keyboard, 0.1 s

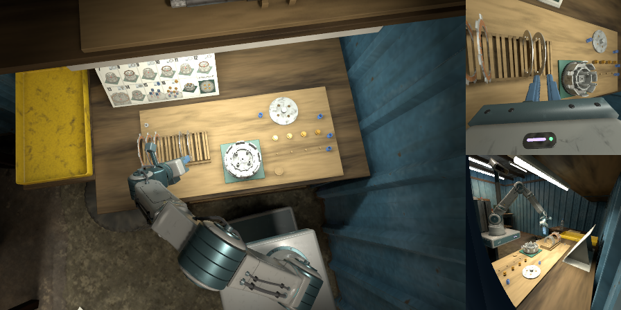R -162 986 173, 35 82 46, 87 -46 16, 13. Base. Camera 1128, 0 98 19, 100 0 0

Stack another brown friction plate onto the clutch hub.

> a9 r4 w4 k1 j4
